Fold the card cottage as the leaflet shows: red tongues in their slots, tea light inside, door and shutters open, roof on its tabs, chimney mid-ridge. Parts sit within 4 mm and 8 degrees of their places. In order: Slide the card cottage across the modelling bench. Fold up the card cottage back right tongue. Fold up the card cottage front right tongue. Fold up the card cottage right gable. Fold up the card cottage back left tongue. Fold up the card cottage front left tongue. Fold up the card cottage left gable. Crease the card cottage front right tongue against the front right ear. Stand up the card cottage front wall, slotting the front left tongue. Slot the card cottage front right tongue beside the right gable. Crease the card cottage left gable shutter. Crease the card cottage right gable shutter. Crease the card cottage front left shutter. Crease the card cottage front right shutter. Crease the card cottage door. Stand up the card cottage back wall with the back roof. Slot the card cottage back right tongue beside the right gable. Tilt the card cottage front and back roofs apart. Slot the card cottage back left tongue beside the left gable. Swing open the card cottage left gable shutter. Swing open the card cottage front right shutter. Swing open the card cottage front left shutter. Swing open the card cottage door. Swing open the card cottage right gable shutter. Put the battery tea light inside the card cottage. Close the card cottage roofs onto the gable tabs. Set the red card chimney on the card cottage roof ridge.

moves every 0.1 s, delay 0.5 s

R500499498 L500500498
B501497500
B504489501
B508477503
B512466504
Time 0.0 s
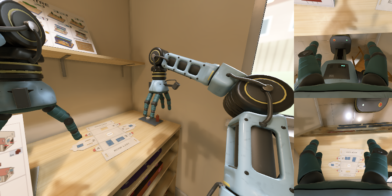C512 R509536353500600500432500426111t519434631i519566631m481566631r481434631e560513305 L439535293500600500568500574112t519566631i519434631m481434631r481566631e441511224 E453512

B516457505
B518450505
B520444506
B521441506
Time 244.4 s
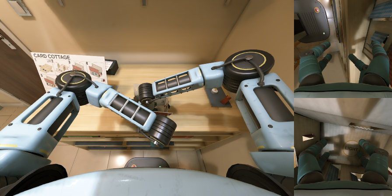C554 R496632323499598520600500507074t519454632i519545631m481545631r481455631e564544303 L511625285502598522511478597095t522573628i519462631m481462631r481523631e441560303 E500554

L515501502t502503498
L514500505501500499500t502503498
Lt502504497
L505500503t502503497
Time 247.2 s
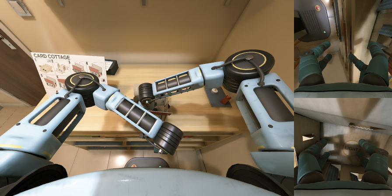C554 R496632323498598520600500507074t519454632i519545631m481545631r481455631e564544303 L513625279502597523510477597089t519567630i519462631m481462631r481523631e445561302 E500554

L498498506
L497496513500501499500
L497495517
Rr500494499 L498497518
L500498517
L500499516
Rr500493500 L500499512
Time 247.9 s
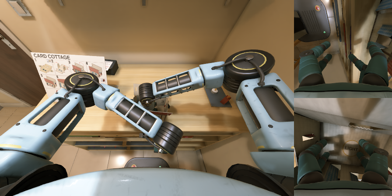C554 R496632323498598520600500507074t519454632i519545631m481545631r481455631e564544303 L513624281502597523510477597088t519566631i519462631m481462631r481523631e444561303 E500554

L499500507
L494500502
L489500500499500500500
Rm500504500 L485499497
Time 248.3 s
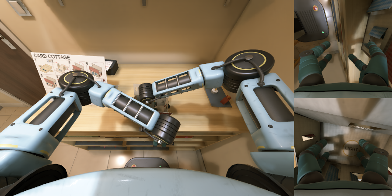C554 R496632323499598520600500507074t519454632i519545631m481545631r481455631e564544303 L513623287503597523511477597088t519566631i519462631m481462631r481523631e441560303 E500554

L484499495
L483499495499500501500e485495501
Rm500504501 L482500497t501502500
L482500499498500500500t502503499
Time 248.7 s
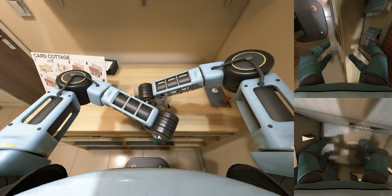C554 R496632323499598520600500507074t519454632i519545631m481545631r481455631e564544303 L512623288503597523511477597088t519566631i519462631m481462631r481523631e440559303 E500554

L482499501498500500500
L483499505497500500500
Rm500504500 L484499507t501499500
L489499506498499501500t500498500
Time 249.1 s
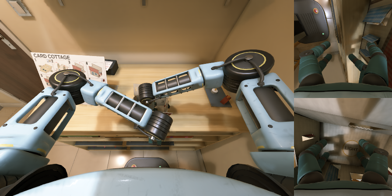C554 R496632323499598520600500507074t519454632i519545631m481545631r481455631e564544303 L507623287503598522511478597087t518565631i519462631m481462631r481523631e435559303 E500554

Lt499497501
Rt500500499 Lt498498501
L500500501500500500500t497499501
Rr500496501 Lt497501500
